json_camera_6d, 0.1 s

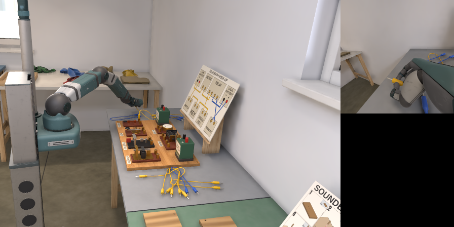R -259 -54 2241, -32 35 88, 92 -8 37, 0, tips 17 36 105, 18 57 108, 6 45 62. Base. Camera 755, 7 -94 -33
{"arm": {"position": [-0.259, -0.054, 2.241], "rotation": [-0.206, -0.931, 0.301, 0.924, -0.083, 0.374], "gripper": 0.000, "thumb": [0.017, 0.036, 0.105], "index": [0.018, 0.057, 0.108], "middle": [0.006, 0.045, 0.062]}, "base": [0.000, 0.000, 0.000]}

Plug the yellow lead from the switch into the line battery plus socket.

{"arm": {"position": [-0.248, -0.073, 2.222], "rotation": [-0.212, -0.927, 0.308, 0.926, -0.090, 0.367], "gripper": 0.000, "thumb": [0.020, 0.046, 0.100], "index": [0.021, 0.047, 0.101], "middle": [0.006, 0.045, 0.063]}, "base": [0.000, 0.000, 0.000]}
